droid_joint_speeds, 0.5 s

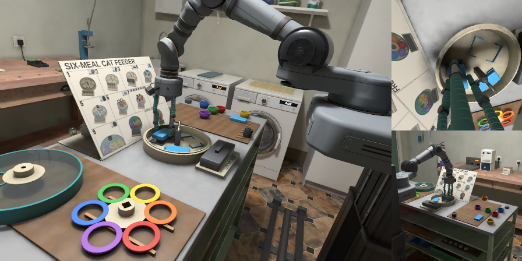R joints -17 30 59 86 -10 44 36, 613 -37 50, -4 2 -100, -88 -48 3, 56. Torso joints 879. Base. Camera 211 685 409, 33 -86 -39, -90 -41 13

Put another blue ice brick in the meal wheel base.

[0.05, -0.05, 0.11, -0.12, 0.00, 0.07, -0.03, 0.61, 0.000, 0.000, 0.000, 0.000]
